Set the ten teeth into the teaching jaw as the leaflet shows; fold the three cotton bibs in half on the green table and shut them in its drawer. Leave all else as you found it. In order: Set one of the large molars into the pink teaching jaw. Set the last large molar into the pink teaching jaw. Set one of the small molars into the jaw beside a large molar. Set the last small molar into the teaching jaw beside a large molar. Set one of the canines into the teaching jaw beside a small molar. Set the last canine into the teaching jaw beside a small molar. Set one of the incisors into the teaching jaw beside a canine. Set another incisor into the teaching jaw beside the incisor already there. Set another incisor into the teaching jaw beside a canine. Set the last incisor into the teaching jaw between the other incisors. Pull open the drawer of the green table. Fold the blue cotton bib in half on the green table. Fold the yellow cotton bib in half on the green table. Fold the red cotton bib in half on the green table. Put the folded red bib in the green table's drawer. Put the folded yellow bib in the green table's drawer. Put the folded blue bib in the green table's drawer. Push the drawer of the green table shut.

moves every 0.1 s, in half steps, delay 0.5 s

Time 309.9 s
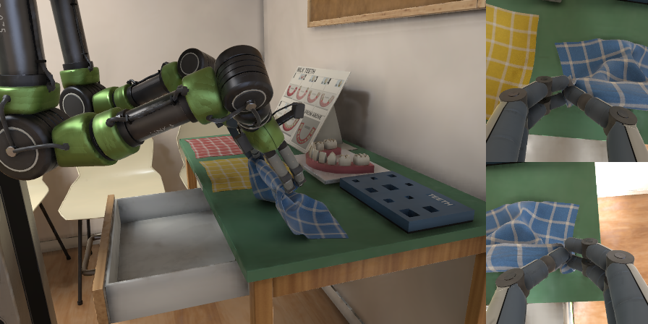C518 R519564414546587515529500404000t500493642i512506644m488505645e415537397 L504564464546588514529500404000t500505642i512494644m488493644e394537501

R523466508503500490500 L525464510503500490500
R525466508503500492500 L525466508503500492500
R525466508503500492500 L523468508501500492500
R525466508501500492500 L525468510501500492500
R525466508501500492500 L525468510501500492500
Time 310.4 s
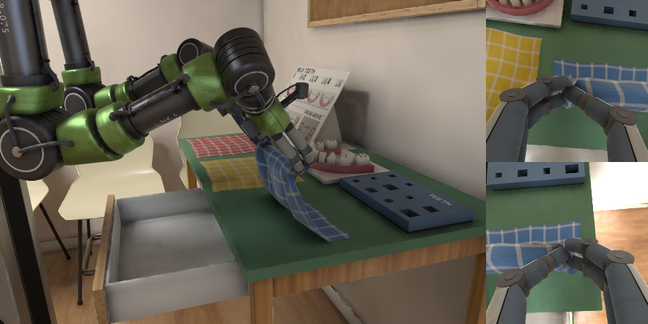C518 R524555415554583516529500404000t500493642i512506644m488505645e417537397 L508556465554583516529500404000t500505642i512494644m488493644e396537500

R521470507501500492500 L521470509503500494500
R517474507503500494500 L517474507503500494500
R514480504 L513480506
R510484503501500496500 L510486503
L504492503500500498500
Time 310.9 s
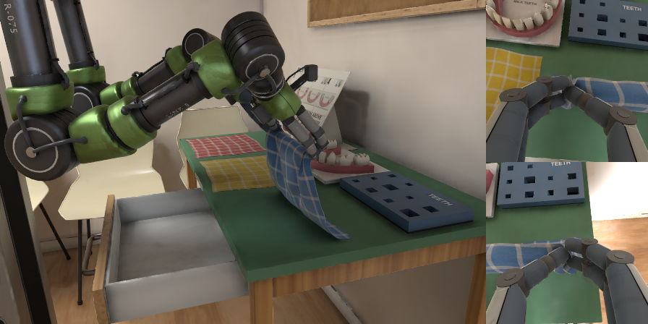C518 R530548417559579518529500404000t500493642i512506644m488505645e422537396 L515548467559579517529499404000t500505642i512494644m488493644e400537499

hold
hold
L498498502
hold
hold
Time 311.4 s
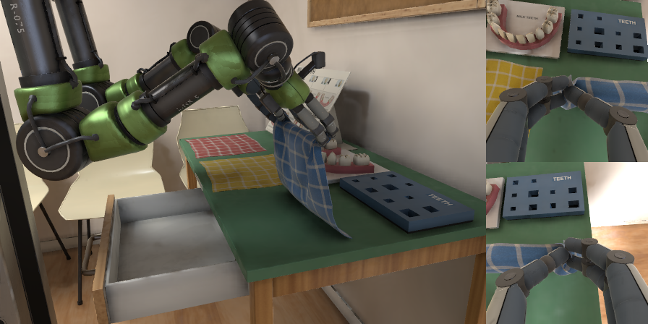C518 R534544418561577519529500404000t500493642i512506644m488505645e426537396 L518544468561577518529500404000t500505642i512494644m488493644e404536498

hold
R496500499 L494500499
R492504499500502502500 L490504498500498502500
R484508496 L484508498
R481510495499500504500 L481512495499500504500
R475514492499500504500 L475514494499500504500
R473518492499500506500 L471518494499500506500
R469522491497500506500 L469520493499498506500
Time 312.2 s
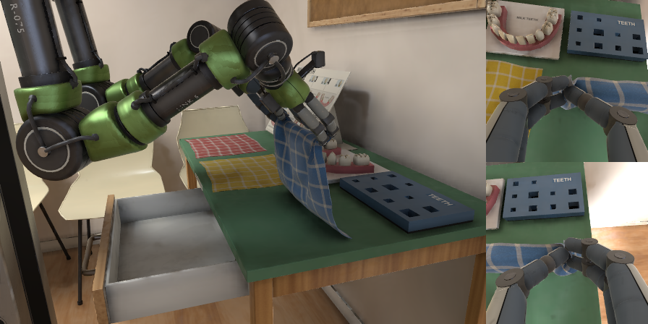C518 R534544418562576519530500404000t500493642i512506644m488505645e426537396 L518544468562577518529500404000t500505642i512494644m488493644e404536498

R469522491497500508500 L471522494497500506500
R471522492497500508500 L471522492497500506500
R473522492499500508500 L471524492497500508500
R473524494497500508500 L473524492499500508500
R473526494497500508500 L473526494499500508500
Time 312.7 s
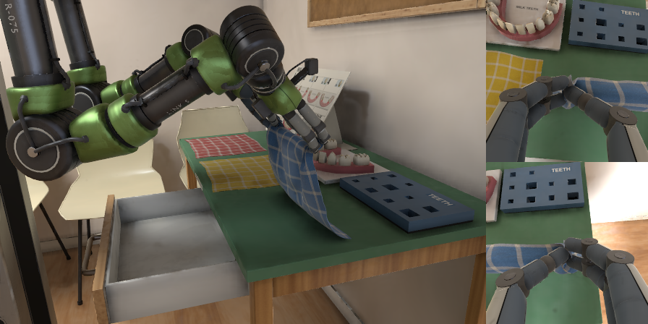C518 R529547417559579518529501404000t500493642i512506644m488505645e423537396 L514547467559579518529500404000t500505642i512494644m488493644e401537499

R473526494497500508500 L473526494497500508500
R473526492499500508500 L473526494497500508500
R473526492497500508500 L473526494497500510500
R475526492497500510500 L473526494498500510500
R473526492497500510500 L473526492497500510500
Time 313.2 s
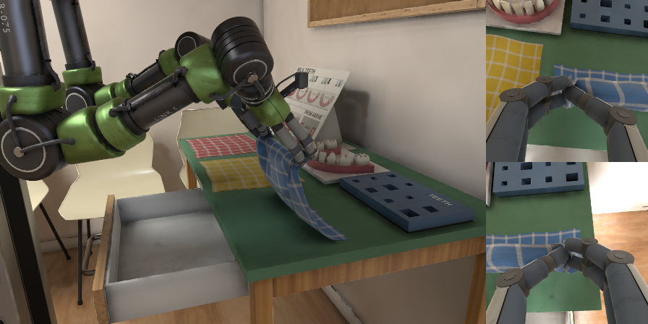C518 R523552415555582517529500404000t500493642i512506644m488505645e418537397 L508552465555582517529500404000t500505642i512494644m488493644e396537500

R473526492497500510500 L473526492497500508500
R473526492497500508500 L475526492497500508500
R475524494497500508500 L475524494499500508500
R477522494499500508500 L477522494499500508500
R479518495499500506500 L479520495499500506500
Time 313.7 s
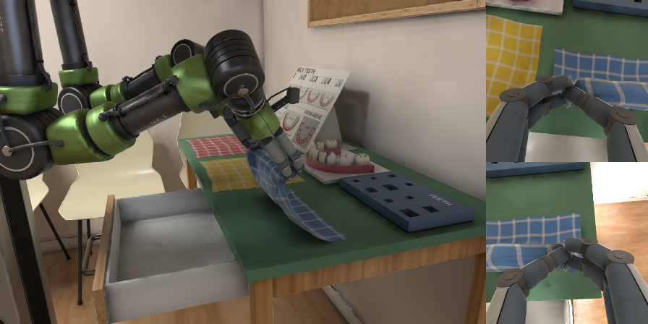C518 R517559413549586515529500404000t500493642i512506644m488505645e414537397 L502559463549586515529500404000t500505642i512494644m488493644e393537501

R484514496499500504500 L483516495497500504500
R488510496 L488510498497500504500
R492504499498500502500 L492504499
hold
hold
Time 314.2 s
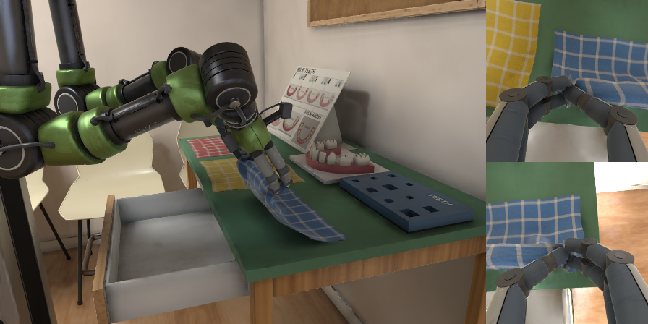C518 R512564412543589514529500404000t500493642i512506644m488505645e410537398 L497564462544589514529500404000t500505642i512494644m488493644e390537502

hold
hold
hold
hold
R498500500
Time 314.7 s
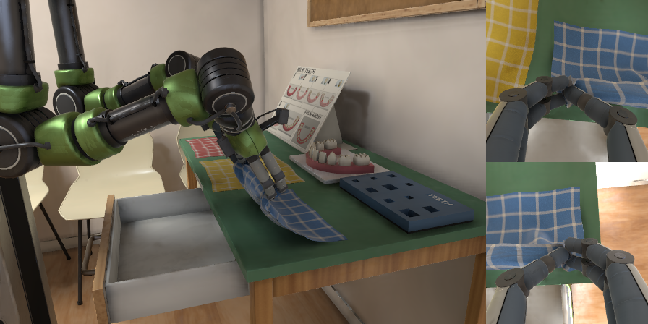C518 R510566411542590513529500404000t500493642i512506644m488505645e409536398 L495566461542590513529500404000t500505642i512494644m488493644e389537503

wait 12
R500502500500500502500 L498504502500500502500
R502506500499500504500 L500508502499500504500
R504512501499500508500 L504514503499500506500
R506518501497500510500 L508518503499500508500
R512522504496500512500 L511522506496500512500
R516526504496500514500 L517524509496500514500
R521524505496500514500 L521526509496500516500
R523524508496500514500 L525524510496500516500
R525520508496500514500 L527522510496500514500
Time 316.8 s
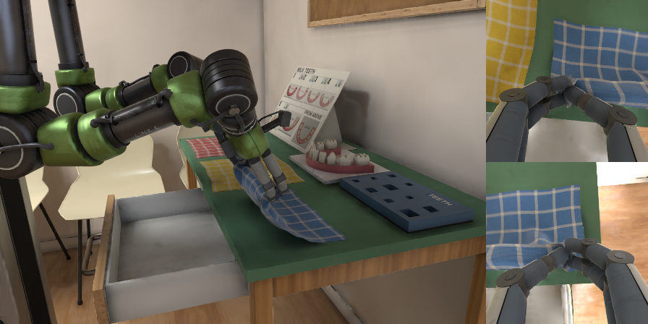C518 R511568411540591513529500404000t500493642i512506644m488505645e410537398 L495568461540591512529500404000t500505642i512494644m488493644e390537502

R527518508496500514500 L527518510496500512500
R527518508496500514500 L529518510496500512500
R529516510496500512500 L529518510496500512500
R529516510496500512500 L529518510496500514500
R531516511496500512500 L529516510496500512500
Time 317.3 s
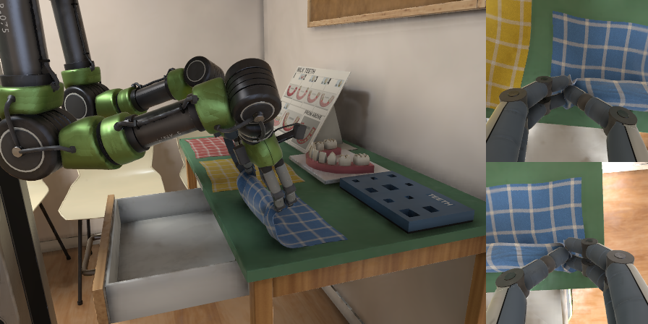C518 R515573412531595510529500404000t500493642i512506644m488505645e418537396 L499573463530595510529500404000t500505642i512494644m488493644e396537500

R529516508496500512500 L531514511496500512500
R531514509496500512500 L531514511496500512500
R531514509496500512500 L530514513496498512500
R531514511496500512500 L531514511496500512500
R531514511497500510500 L532514513498500512500
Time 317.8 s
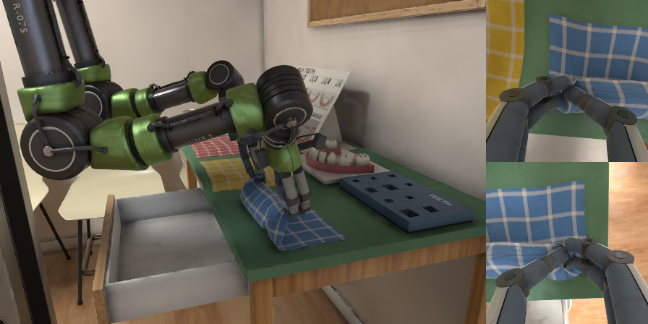C518 R520577414522597507529501404000t500493642i512506644m488505645e429537396 L505578464522597507529500404000t500505642i512494644m488493644e406536498

R531512511497500510500 L533512511497500510500
R531512511497500510500 L531512511497500510500
R529512510496500512500 L531512511497500510500
R527510508497500510500i500488494 L527510510497500510500
R523508508497500508500 L523508510499500508500
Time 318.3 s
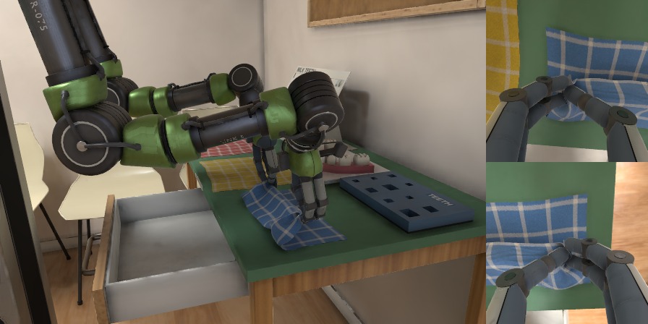C518 R528582416511599504529501404000t500493642i512506644m488505645e441536396 L513582467512599504530500404000t500505642i512494644m488493644e416534497

R517506505497500506500 L517506509499500506500
R512504504 L511504506499500504500
R506502503500500502500 L505502505
hold
hold
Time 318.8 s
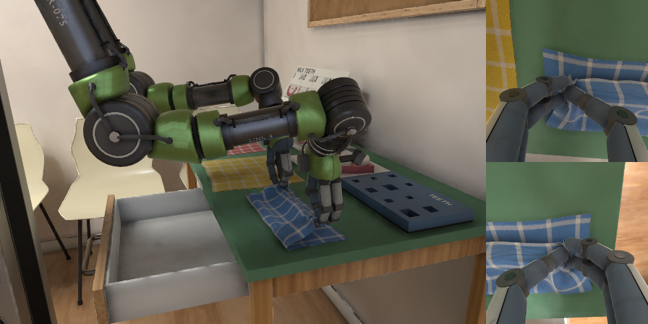C518 R535585419503600501529501404000t500493642i512506644m488505645e452533397 L520585469504600501529500404000t500505642i512494644m488493644e427530497

hold
R502498500 L502500500
R508500501 L508500501
R512500502 L512500502
R512502502 L514500504
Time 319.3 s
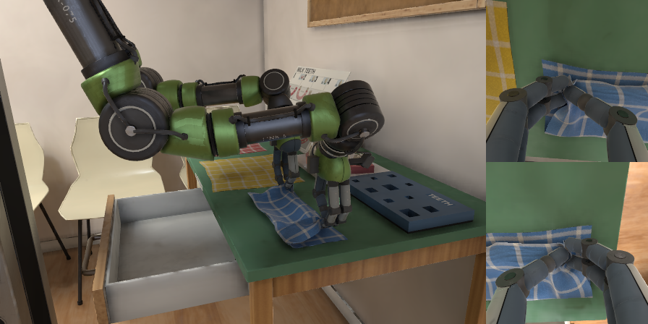C518 R538586419500600500529501404000t500493642i512506644m488505645e456531398 L523586470500600501529500404000t500505642i512494644m488493644e431528497

R510502502 L512502504
R510500502 L512502504
hold
hold
hold
hold
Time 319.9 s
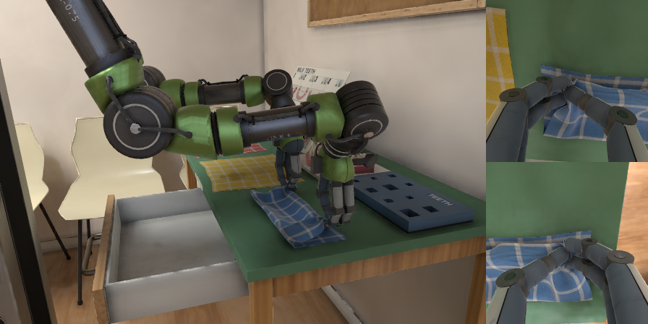C518 R540587420500600501529501404000t500493642i512506644m488505645e458530398 L525586470500600501529500404000t500505642i512494644m488493644e433527497

hold
Rt500512494i500490495m500490495 Lt500489495i500509496m500509497
Rt500503499i500499499m500499499 Lt500498499i500501499m500501499
Rt500491502i500509501m500509501 Lt500510503i500491502m500492502
Rt500487503i500512502m500513502 Lt500514503i500488502m500489502
Rt500486504i500513502m500514502 Lt500515504i500487502m500489503
Rt500493502i500507501m500508501 Lt500508502i500493501m500493501
Rm500503501 Lm500497501
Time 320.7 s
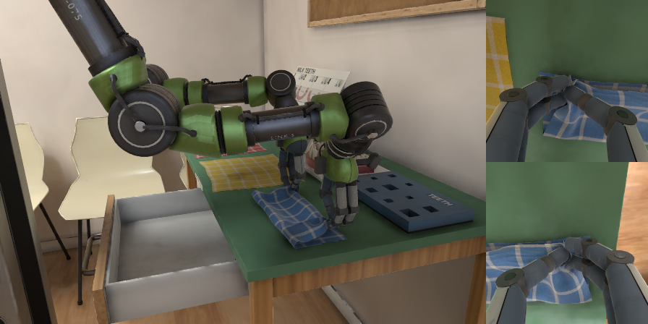C518 R541587420500600501529501404000t500493642i512506644m488505645e460530398 L527587470500600501529500404000t500505642i512494644m488493644e435526497

hold
Rt500494500i500506500m500506500 L498496500t500506500i500494500m500494500
R498494502 L498494500
R498492500t500492500i500508500m500507500 L498490500t500507500i500493500m500493500
R498488500t500494500i500506500m500506500 L498488502t500506500i500494500m500493500
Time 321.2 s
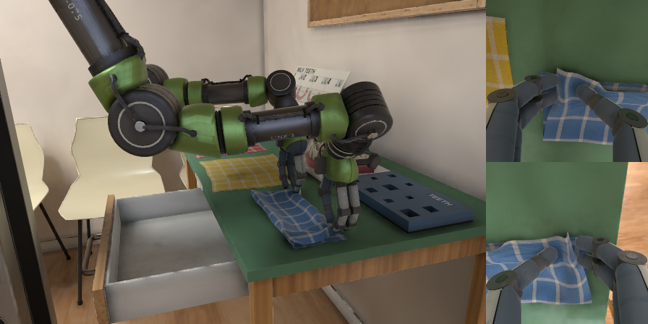C518 R541587420500600500529500404022t500480646i512519646m488519647e460530398 L527587470500600501529501404022t500520646i512481647m488481647e435526497

R498486500t500493500i500507500m500507500 L498486502t500506500i500493500m500493500
R498484502t500494500i500506500m500507500 L498486502t500506500i500493500m500493500
R498480502t500494500i500507500m500507500 L498482500t500506500i500494500m500494500
R498476502t500495500 L498476500t500505500i500495500m500495500
R498470500t500497500 L498470500
R498466500 L498464502
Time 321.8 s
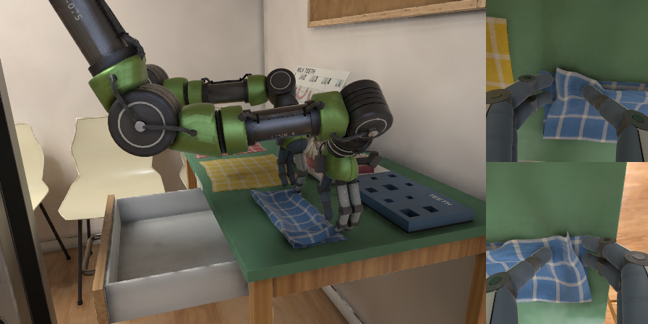C518 R541586420500600500529500404036t500472646i512526646m488526647e460530398 L527586470501600501529500404036t500527646i512474647m488474647e435526497

R498462500 L498462502
R498462502 L498462502
R498466502 L498466502
R498474502 L498472500
R498482502 L498482500
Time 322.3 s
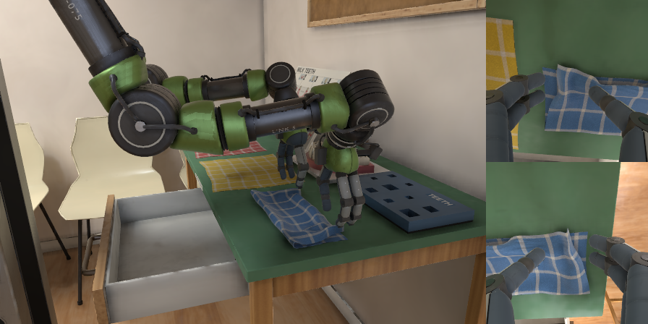C518 R541582420500600500529500404052t500465646i512534646m488534647e460530398 L527581470501600501529500404052t500535646i512466647m488466647e435526497

hold
hold
hold
R498498510t500504500i500496500m500496500 L496498512t500496500i500504500m500504500
R497498522t500505500i500495500m500495500 L496498526t500495500i500505500m500505500
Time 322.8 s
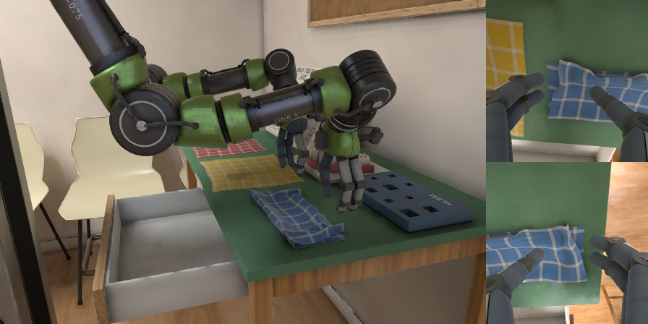C518 R541574420500600500529500404053t500464646i512534646m488534647e460529398 L527574470501600501529500404053t500536646i512465647m488465647e435526497

R494496540t500505500m500495500 L493498544t500495500i500505500m500505500
R492498553498500500500t500501500i500499500m500499500 L493498558t500497499i500502499m500502499
R490498567t500506499i500496500m500495499 L491500575t500491498i500507499m500507499
R490498579t500502500i500498500m500498500 L489500587500500502500t500497499i500503499m500503499
R489498585t500506498i500496499m500495499 L488500595t500492498i500506499m500506499
